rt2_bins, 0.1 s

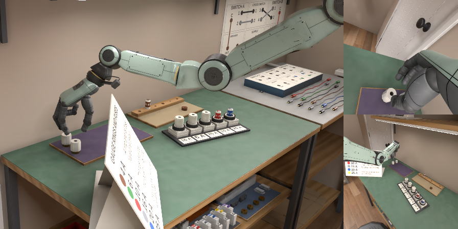R 780 285 103, 0 0 -100, 61 79 0, 38, tips 19 27 149, 31 85 150, 8 85 150, -13 49 80. Base. Camera -130 1282 723, 45 -81 -38, -86 -51 8

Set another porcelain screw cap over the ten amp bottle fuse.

0 128 128 128 128 128 128 170 128 128 128 128 128 128 128 128 128 128 128 128 128 128 128
